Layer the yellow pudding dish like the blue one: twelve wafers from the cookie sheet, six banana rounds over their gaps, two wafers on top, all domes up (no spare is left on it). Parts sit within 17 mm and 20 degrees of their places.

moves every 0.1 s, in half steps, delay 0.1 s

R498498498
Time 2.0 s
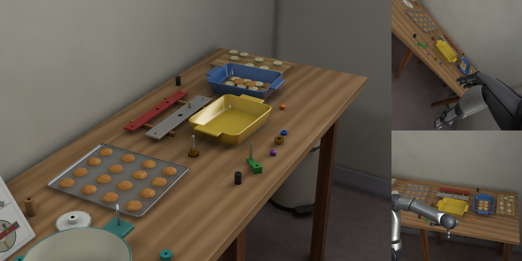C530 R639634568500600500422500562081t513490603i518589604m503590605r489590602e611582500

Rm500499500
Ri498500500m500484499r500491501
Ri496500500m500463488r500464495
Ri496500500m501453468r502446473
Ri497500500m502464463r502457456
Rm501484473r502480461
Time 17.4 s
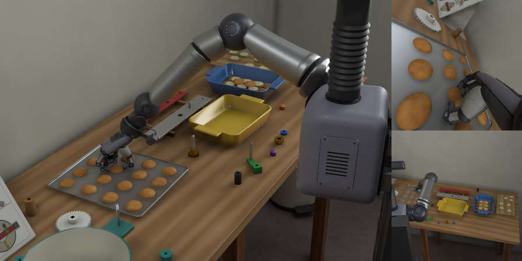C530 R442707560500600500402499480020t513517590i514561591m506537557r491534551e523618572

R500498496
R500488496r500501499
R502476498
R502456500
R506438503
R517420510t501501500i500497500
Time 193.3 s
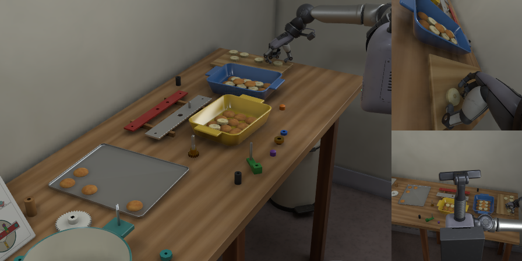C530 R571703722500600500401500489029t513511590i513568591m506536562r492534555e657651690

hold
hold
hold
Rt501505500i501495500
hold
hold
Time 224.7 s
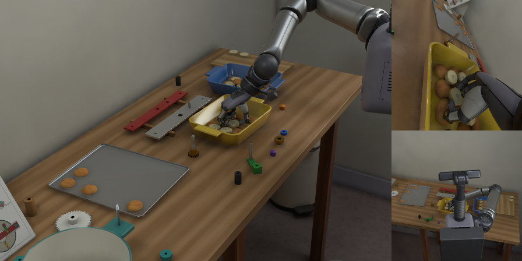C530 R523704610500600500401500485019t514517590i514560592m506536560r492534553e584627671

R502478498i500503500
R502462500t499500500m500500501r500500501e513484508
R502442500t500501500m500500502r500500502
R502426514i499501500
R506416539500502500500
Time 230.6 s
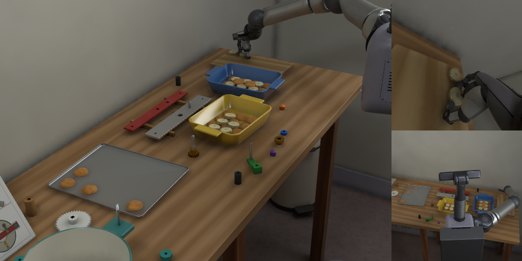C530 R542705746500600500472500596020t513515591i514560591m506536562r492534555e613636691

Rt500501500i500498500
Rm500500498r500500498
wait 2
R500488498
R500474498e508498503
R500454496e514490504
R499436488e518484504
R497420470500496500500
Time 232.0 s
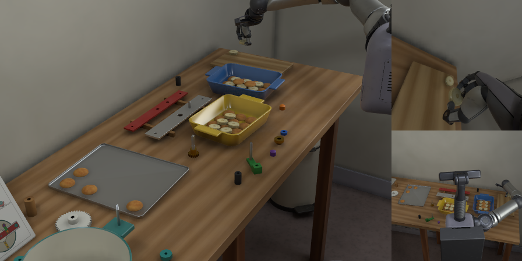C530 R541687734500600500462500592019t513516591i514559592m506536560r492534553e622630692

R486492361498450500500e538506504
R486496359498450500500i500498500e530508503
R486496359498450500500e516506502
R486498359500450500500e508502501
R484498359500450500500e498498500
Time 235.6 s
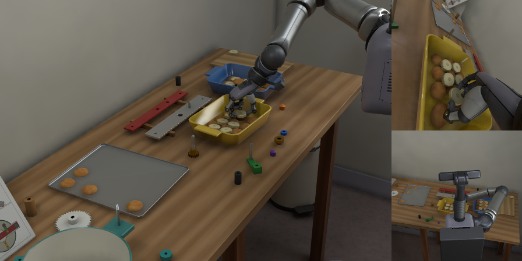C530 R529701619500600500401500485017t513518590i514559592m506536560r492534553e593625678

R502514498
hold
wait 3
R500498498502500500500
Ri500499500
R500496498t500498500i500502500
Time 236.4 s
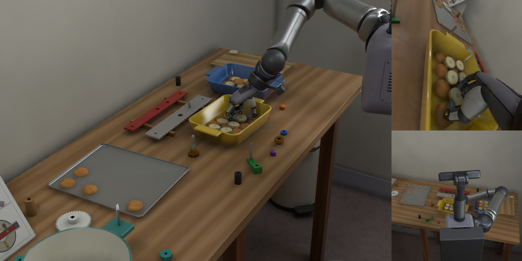C530 R530704619500600500401500485017t513518590i514559592m506536560r492534553e592627678

R500494498t500497500i500503500
R500486498t500496500i500503500
R500476498t500498500i500503500
R500458498t500500501m500500501r500500501
R498442498t500501500m500500502r500500502
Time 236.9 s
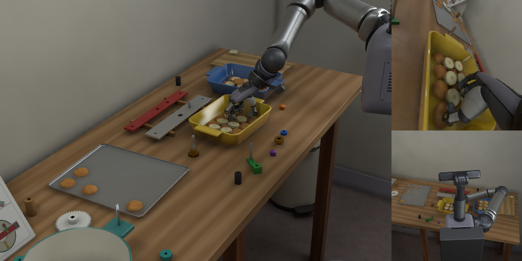C530 R530702619500600500401500485023t513514590i514562592m506536560r492534553e592626678

R484426498
R464420500e505464491
R431428502500502500500e484474478
R403446505m500500501
R380466506
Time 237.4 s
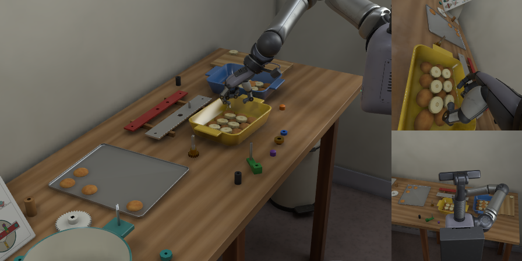C530 R525689619500600500401500485022t513515590i514563592m506536562r492534555e594620677

R370482507500504502500
R372490507500504502500e438522447
R382496507e440532447
R396498508e445534449
R409498506500502502500e449534450
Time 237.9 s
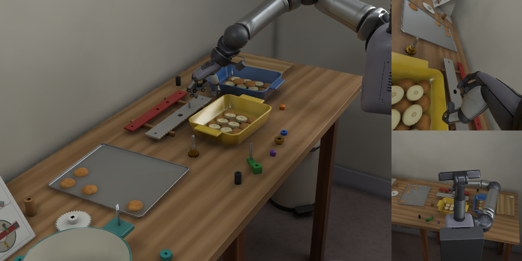C530 R500685621501600500401501487022t513515590i514563592m506536562r492534555e582621667

R425498505
R439498503
R455500503
R470498501
R482498500
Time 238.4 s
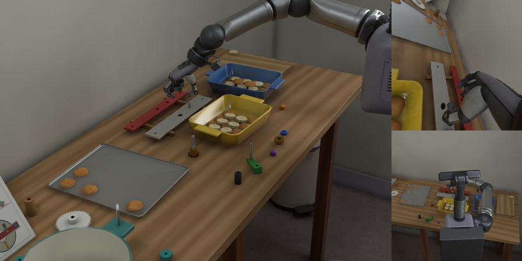C530 R485685622500600500401500488022t513515590i514563592m506536562r492534555e574627658

hold
hold
hold
hold
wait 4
R502498498 B501502500
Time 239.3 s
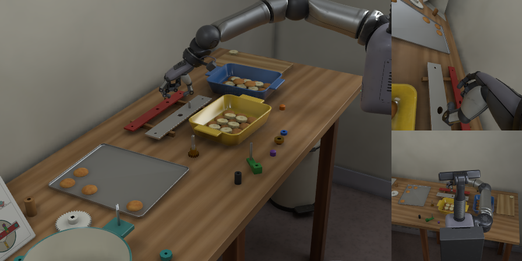C530 R482685622500600500401500488022t513515590i514563592m506536562r492534555e573628656

B502508500
R502498498 B505518500
B507528500
B510537499
R499500494 B512545499
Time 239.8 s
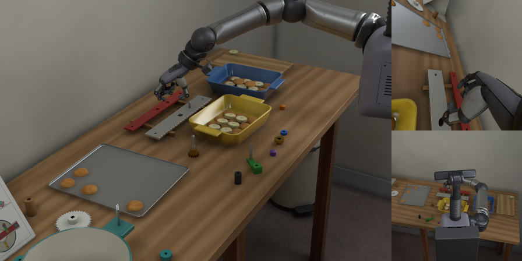C530 R478685614500600500401500488022t513515590i514563592m506536562r492534555e569628650

B514551499
B515556499
B516561499
B517564499
B518566500
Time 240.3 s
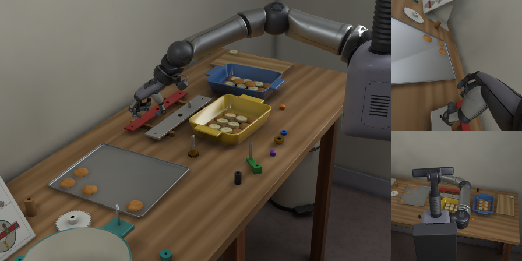C530 R461685589500600500401500489022t513515590i514563592m506536562r492534555e554628626

B518566500
B517565499
B517563499
B516559499
B514554499
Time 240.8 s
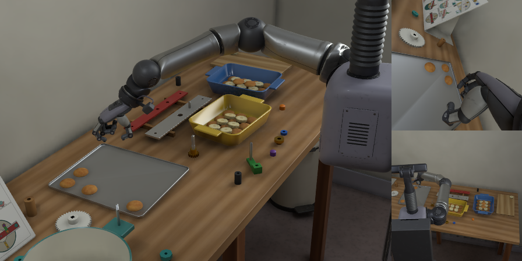C530 R441685558500600500401500489022t513515590i514563592m506536562r492534555e534628595

B512547499
B511540500
B509531500
B506523499
B503513499
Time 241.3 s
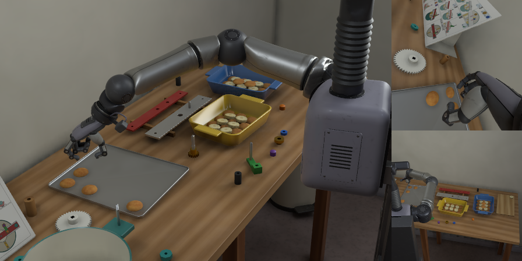C530 R429685539500600500401500489022t513515590i514563592m506536562r492534555e520628574

hold
R504496502500500500500
hold
hold
R500500496
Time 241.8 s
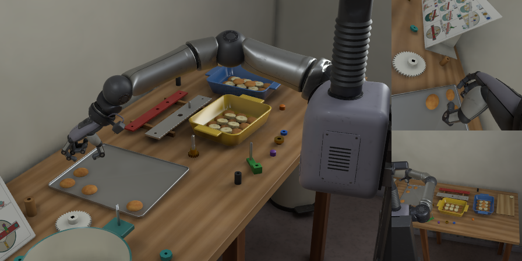C530 R428685538500600500401500489022t513515590i514563592m506536562r492534555e519628571

hold
hold
R502510498t500498500i499502499
R502522496t500493501i499507500
R503544494
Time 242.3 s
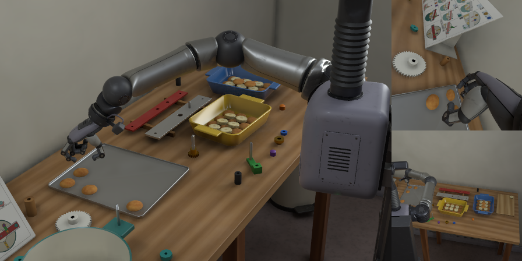C530 R428686538500600500401500489024t513514590i513565591m506536562r492534555e519628571

R503560492
R503572492
R503580494
R503576494e489542493
R500566496
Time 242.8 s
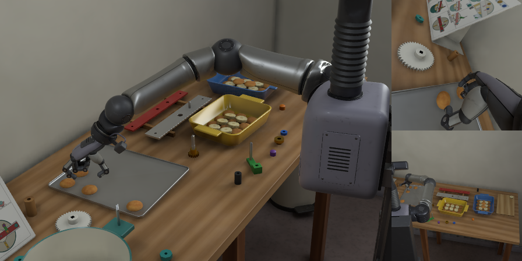C530 R428699537500600500401500489033t513508591i513570592m506536562r492534555e517633570

R500548498
R502534498
R502520498
hold
hold
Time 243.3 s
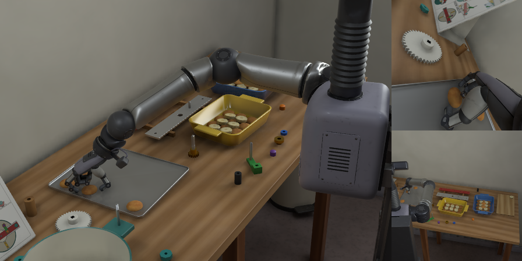C530 R428707537500600500401500489033t513508591i513570592m506536562r492534555e516638569

hold
Rt500506499i500495499
hold
Ri500495500
Rt501505500i501495501
hold
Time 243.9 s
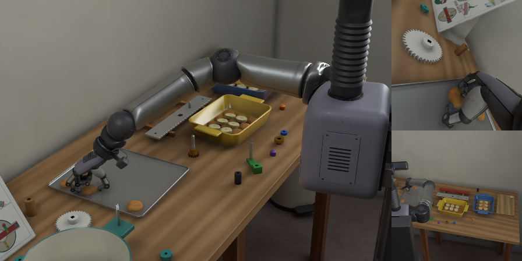C530 R428707537500600500401500489026t513513590i513566591m506536562r492534555e516639569

Ri500495500
Rt500502500i500495500
Rt499498500i500499500
Rt499500500i500498500m500500498r500500499
Rm500500497r500500498
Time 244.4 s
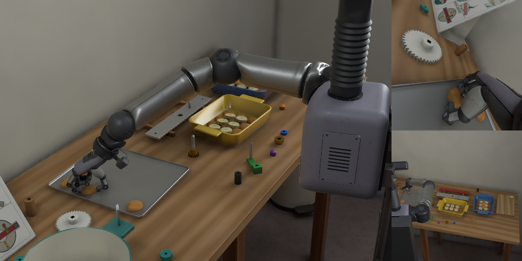C530 R428707537500600500401500489021t513515591i514561591m506536562r492534555e516639569

Rt500503500i500497500
Rt501503499m500500497r500500498
Rt501503499i500496499m500500497r500500498
Rt501503499r500500498
Rm500501498r500501498
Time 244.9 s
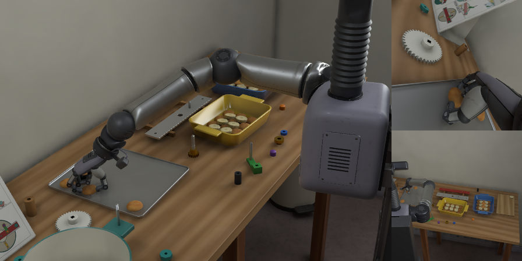C530 R428707537500600500401500489020t514516590i514561591m506536558r492534552e516639569

hold
R502498498
R502488498
R502476498
R502454500
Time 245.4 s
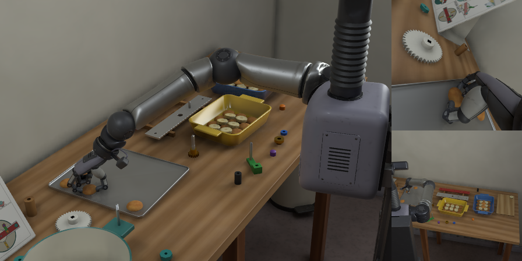C530 R428707537500600500401500489019t514517590i514560591m506537556r492535550e516638569

R506434503i500498500
R515412508t499501500
R526398517m500500501e530444536
R546396534500498500500e548442556
R569404552t500502499i500496499e566446574
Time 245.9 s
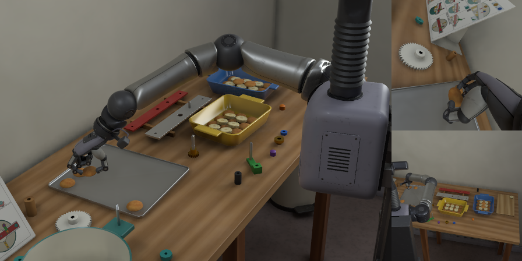C530 R431692539500600500401500489019t514517590i514560591m506537557r492535550e519631572

R591430569500498500500
R604456578
R613478583500498500500
R615492586e615496588
R617498588e621510582
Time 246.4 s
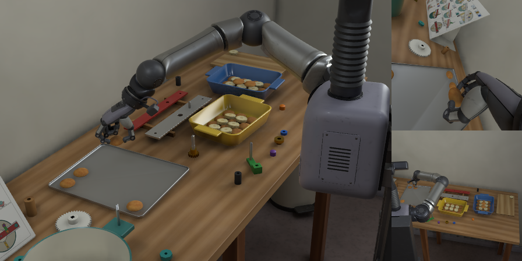C530 R449681554499600500401499488018t514518590i514560591m506537557r492535550e535622589

R617500588500498498500t500502500e627520573
R617500588m500500499e632528563
R617498586
R617500586500498498500
R617500586
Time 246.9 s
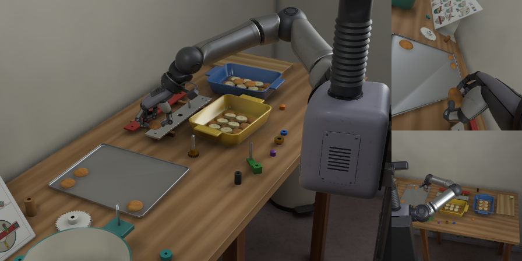C530 R472681573499600500401499487018t514518591i514560591m506537556r492535550e560625604

R617500588
R615500588500498500500
R615500588
R613502585500498498500
R609506583500498498500
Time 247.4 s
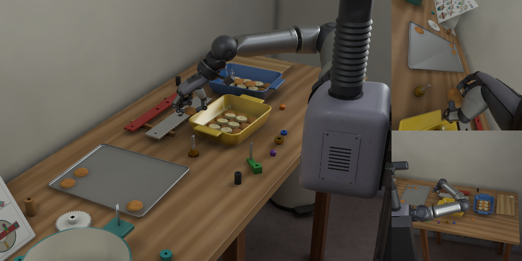C530 R495681591499600500401499486018t514518591i514560591m506537556r492535550e589638608

R602512578500498498500
R589524569
R574534557
R554542540
R535546526t500501499
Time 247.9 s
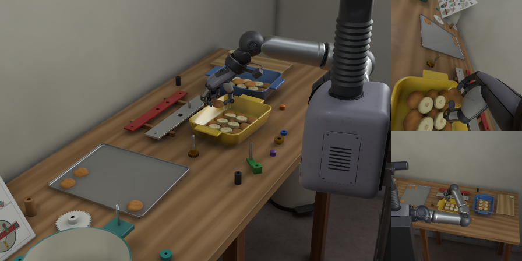C530 R513685606499600500401499485018t514518591i514559591m506537556r492535550e607654602

R519542514m500500501
R509532507
R504520502
hold
hold
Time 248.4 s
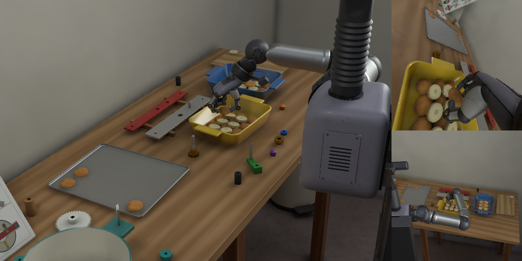C530 R517692609500600500401500485018t514518590i514560591m506537557r492535550e611657600

hold
hold
hold
hold
R496500498
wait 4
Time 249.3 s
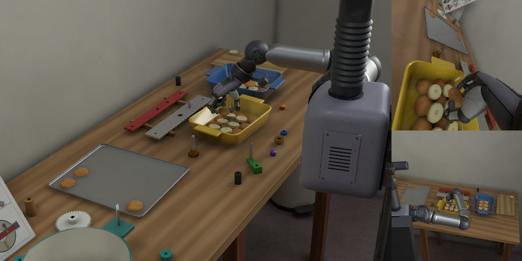C530 R516693609500600500401500485018t514518590i514559591m506537557r492535550e611657600

R498510498
R498522498
R498538500
R498546500
R498542498
R498534498
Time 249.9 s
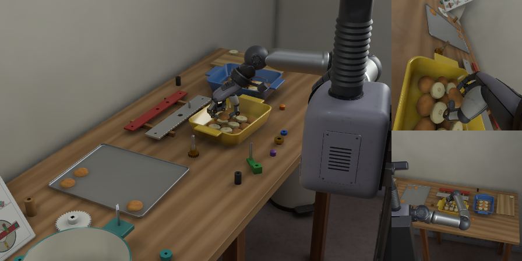C530 R516697609500600500401500485018t514518590i514559591m506537557r492535550e611657600

R498520498
hold
hold
hold
hold
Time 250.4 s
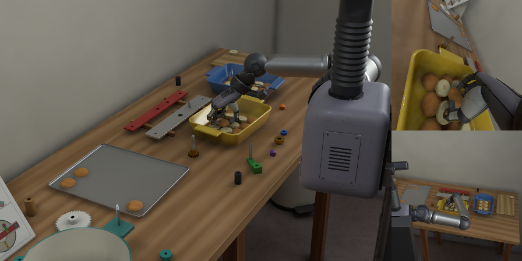C530 R516702609500600500401500485018t514518590i514559591m506537557r492535550e611657600

Ri500499500
R500498498t500499500i500499500
R500496498t500498500i500502500
R498494498t500497500i500503500
R498484498t499496500i499504500
R498470498i499503500
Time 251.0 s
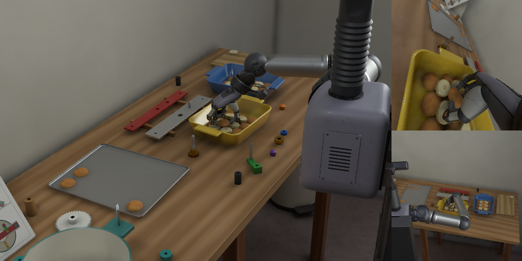C530 R516702609500600500401500485021t514516590i514561592m506537557r492535550e611657600

R498450498t500499500m500500503r500499502
R495432493i500501500m500499504r500499504
R480418480
R460410463500498500500m500500502r500500503
R435424438m500500502
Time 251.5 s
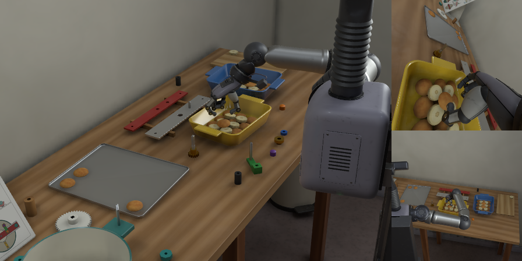C530 R515692608500600500401500485024t513514590i513564592m506536561r492534554e610656600

R415444418500496500500
R403466400500494500500
R400484392500494500500
R401494384500494500500
R403498380500494500500
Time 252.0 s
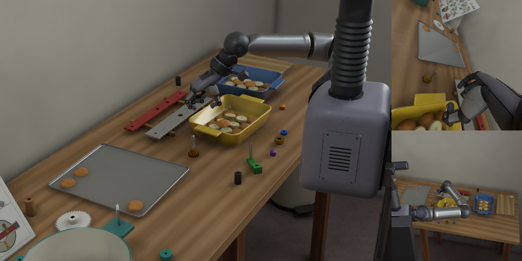C530 R500681592500600500402500483024t514514590i513565592m506536562r492534555e595643607

R407500377500494502500
R412500375500494502500e371432487
R416500372498494502500e372442477
R419500368498494502500e369448465
R423500366498494500500e370456455
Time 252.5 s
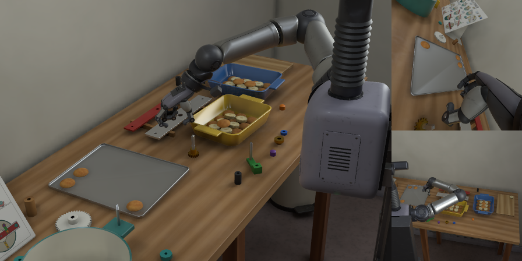C530 R481681568500600501402500479024t514514590i513565592m506536563r492534555e570627607

R427498363500494500500
R431498361500494502500
R436502360500494502500
R443512365500494502500e392486423
R450524373e402500424
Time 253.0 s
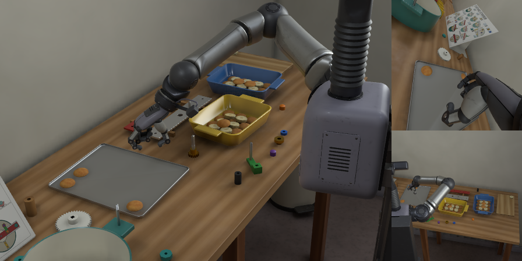C530 R467681541500600500403500475024t514514590i513565592m506536563r492534555e544619595

R462542393500496500500
R471556416
R482562444
R490560465500498502500
R496548481
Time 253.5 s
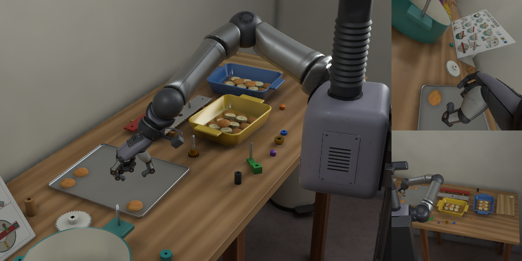C530 R459689521501600500404501472024t514514590i513565592m506536563r492534555e528620581

R499536490
R500520496
hold
hold
R502500498
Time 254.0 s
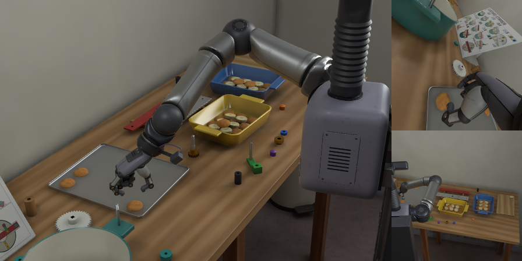C530 R458697519500600500404500472024t514514590i513565592m506536563r492534555e525624579

hold
hold
R502508500t499495501i499506500
R502518500
R502530502
R500540502e494528503
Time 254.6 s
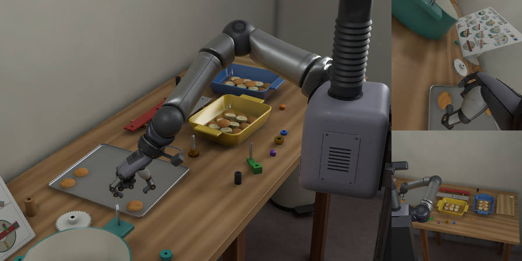C530 R459698519500600500404500472031t513510591i513570592m506536563r492534555e525624579

R500544502t500499500
R500542500
R502534498
R502524498500500500500
R502514498
